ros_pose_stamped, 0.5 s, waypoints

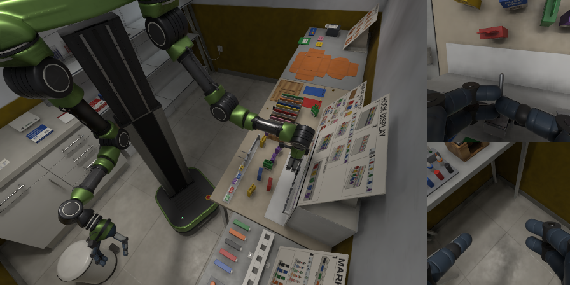R 429 -399 195, 60 -22 -77, -34 -94 0, 64, tips 0 -41 145, 12 40 146, -12 40 146. L 615 416 170, 11 -25 -96, -35 90 -27, 0, tips 0 5 127, 12 -6 130, -12 -6 130. Base. Camera 829 -101 996, -55 32 -77, 61 78 -12
right_pose: {position: {x: 0.4295, y: -0.3995, z: 0.1953}, orientation: {x: 0.927, y: -0.161, z: 0.334, w: 0.061}}
right_gripper: {position: 0.0640}
right_thumb: {thumb_x: 0.0000, thumb_y: -0.0411, thumb_z: 0.1452}
right_index: {index_x: 0.0115, index_y: 0.0400, index_z: 0.1463}
right_middle: {middle_x: -0.0115, middle_y: 0.0400, middle_z: 0.1463}
left_pose: {position: {x: 0.6150, y: 0.4163, z: 0.1695}, orientation: {x: -0.182, y: 0.974, z: -0.134, w: 0.030}}
left_gripper: {position: 0.0000}
left_thumb: {thumb_x: 0.0000, thumb_y: 0.0052, thumb_z: 0.1271}
left_index: {index_x: 0.0115, index_y: -0.0063, index_z: 0.1302}
left_middle: {middle_x: -0.0115, middle_y: -0.0060, middle_z: 0.1302}
base: {forward: 0.0000, left: 0.0000, turn_left: 0.000}

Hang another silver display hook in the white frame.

right_pose: {position: {x: 0.4300, y: -0.3991, z: 0.1951}, orientation: {x: 0.927, y: -0.161, z: 0.334, w: 0.061}}
right_gripper: {position: 0.0644}
right_thumb: {thumb_x: 0.0000, thumb_y: -0.0414, thumb_z: 0.1453}
right_index: {index_x: 0.0115, index_y: 0.0404, index_z: 0.1463}
right_middle: {middle_x: -0.0115, middle_y: 0.0404, middle_z: 0.1463}
left_pose: {position: {x: 0.6150, y: 0.4168, z: 0.1546}, orientation: {x: -0.182, y: 0.974, z: -0.133, w: 0.031}}
left_gripper: {position: 0.0003}
left_thumb: {thumb_x: 0.0000, thumb_y: -0.0088, thumb_z: 0.1162}
left_index: {index_x: 0.0115, index_y: 0.0063, index_z: 0.1218}
left_middle: {middle_x: -0.0115, middle_y: 0.0055, middle_z: 0.1218}
base: {forward: 0.0003, left: -0.0003, turn_left: 0.000}
